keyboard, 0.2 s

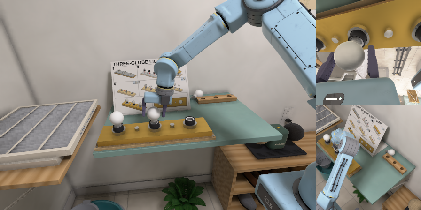R -2 326 590, -15 99 -2, 99 15 7, 69. Camera 432, -3 43 90, 100 6 0

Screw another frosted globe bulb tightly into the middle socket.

> a3 r3 w11 i2 q20 l5
